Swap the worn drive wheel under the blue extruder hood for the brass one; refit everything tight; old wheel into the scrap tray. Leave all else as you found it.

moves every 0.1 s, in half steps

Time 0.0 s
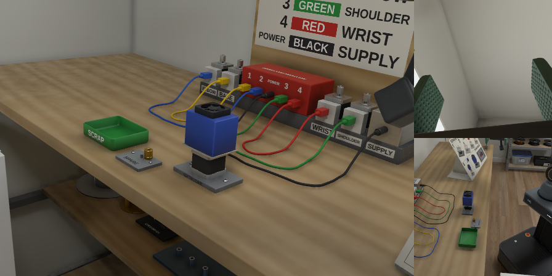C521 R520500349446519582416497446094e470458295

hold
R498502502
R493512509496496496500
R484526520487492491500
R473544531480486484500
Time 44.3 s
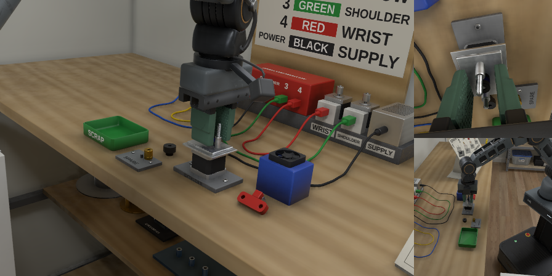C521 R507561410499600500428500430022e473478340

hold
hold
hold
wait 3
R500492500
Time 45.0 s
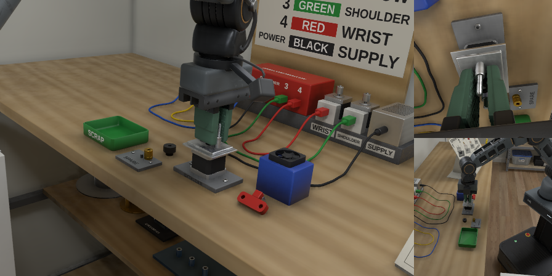C521 R507561410499600500429500430013e473478340

R500484500
R498470500502500500500
R494458503
R485444512504498500500
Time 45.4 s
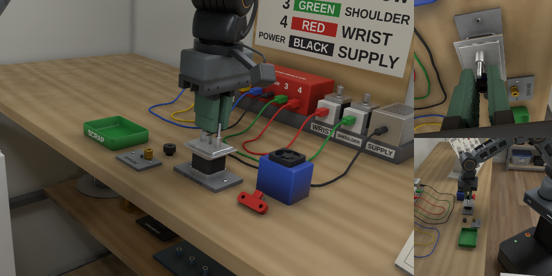C521 R507555410500600501428500430013e472476338

R474436523508498499500
R455442535510500499500
R441456547512502499500
R432474556512500499500
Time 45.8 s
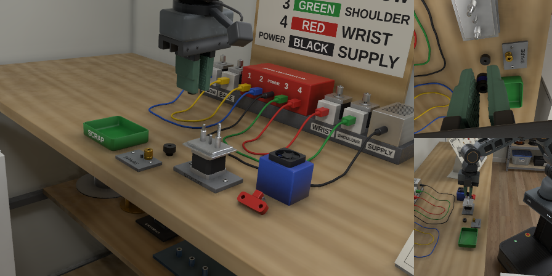C521 R497543417501600508429507430013e466473337

R428488558512500499500
R426500560512500501500
R426510558512500501500
R428522558512500499500
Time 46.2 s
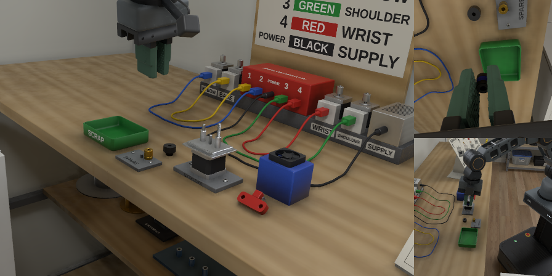C521 R481542430501599517429513431013e461475342

R432530556514500499500
R439544549514500499500
R446558542512500499500
R461568532512500499500
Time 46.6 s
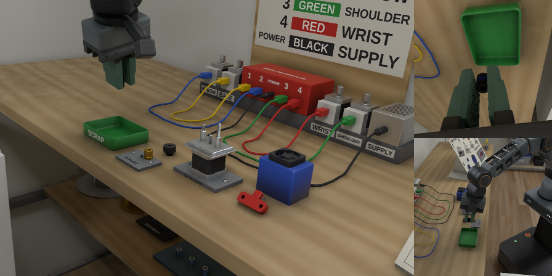C521 R467552441503597526429520432013e455480348

R474570525512500499500
R487556513508500499500
R494538505504500500500
R500518500
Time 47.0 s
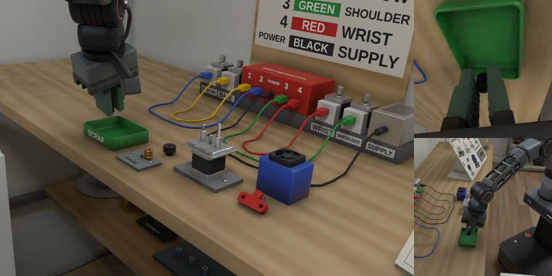C521 R463564445504595532429525434013e454484352

R500506498502500500500
hold
hold
R506506499
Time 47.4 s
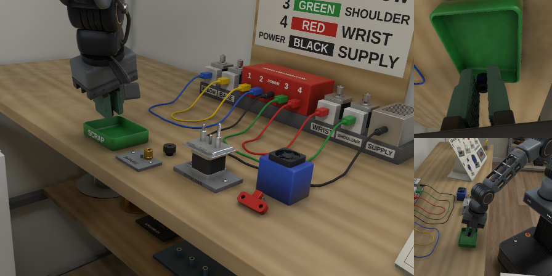C521 R463565445504594533429526434013e454484351

R510514499
R514522497
R516528496
R512526497
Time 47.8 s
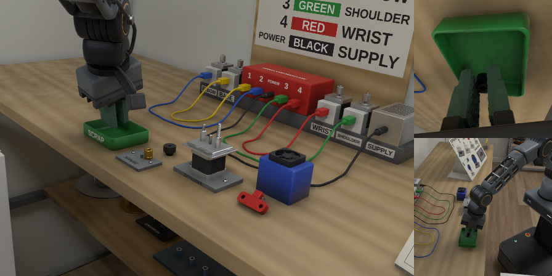C521 R466570444504594533429525434013e455486352

R506522497
R502516500
R500510500498500500511
hold
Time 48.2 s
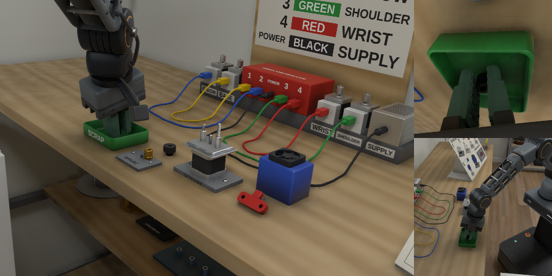C521 R467573444503595532429525434013e456487354

hold
hold
hold
hold
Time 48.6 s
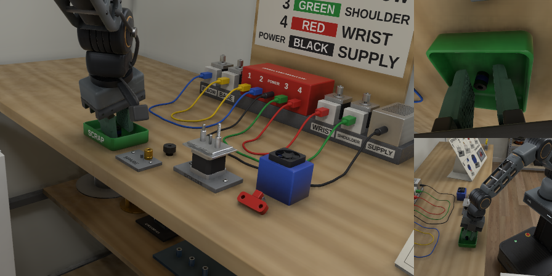C521 R467573444503595532429525434024e456487354

hold
hold
R502492500
R504484496498500502500
R510474483492500503503
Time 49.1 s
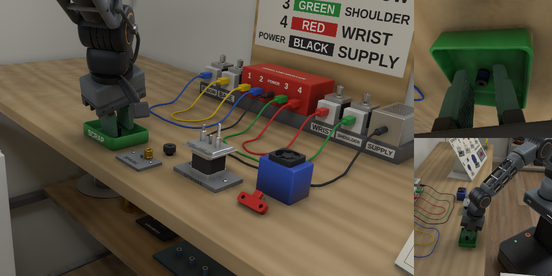C521 R467572444503595531429524434024e456486353

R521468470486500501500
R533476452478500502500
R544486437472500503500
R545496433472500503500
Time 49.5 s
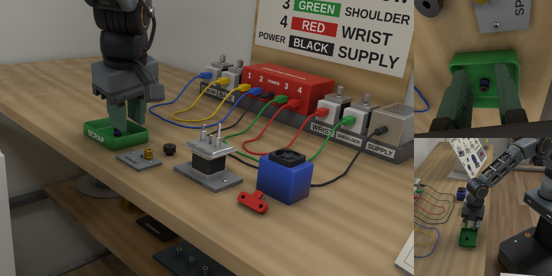C521 R474566434501599516429512431027e459483349

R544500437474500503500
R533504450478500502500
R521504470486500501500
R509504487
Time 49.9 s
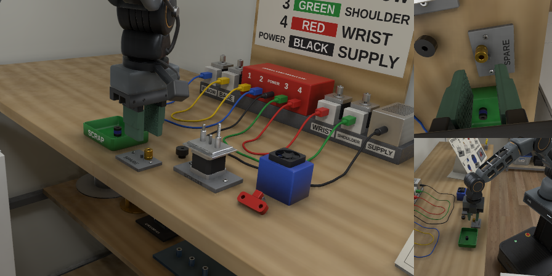C521 R481567423499600501429500430027e462481348

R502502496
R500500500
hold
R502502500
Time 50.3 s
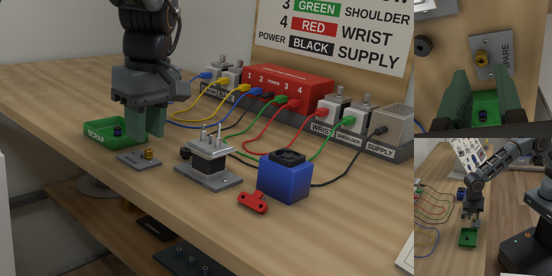C521 R481567423499600501429500430027e462481348

R504508496
R507514493498500500500
R509522493
R511528491
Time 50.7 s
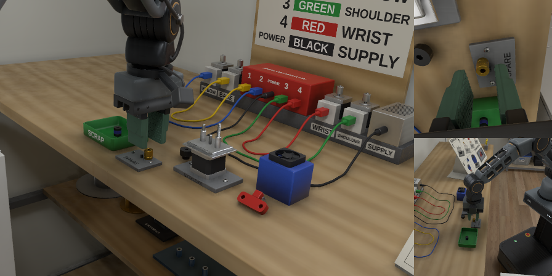C521 R482570421499600500429499430027e463482348

R507522493
R502514498
R500506500
hold
